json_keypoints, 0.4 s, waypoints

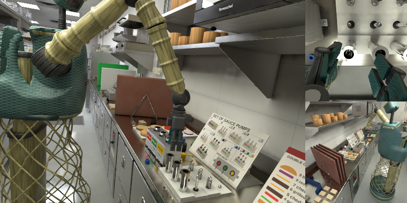R 699 -380 177, 0 0 -100, -3 -100 0, 62. Base. Camera 462 -1249 544, 12 97 -19, 99 -10 11
{"arm": {"points": [698.3, -379.9, 296.8, 700.0, -338.7, 177.0, 697.6, -420.4, 176.7]}, "base": [0.0, 0.0, 0.000]}

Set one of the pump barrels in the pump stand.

{"arm": {"points": [687.7, -365.1, 246.2, 689.2, -323.9, 126.3, 686.7, -405.5, 126.1]}, "base": [-0.1, 0.0, 0.000]}
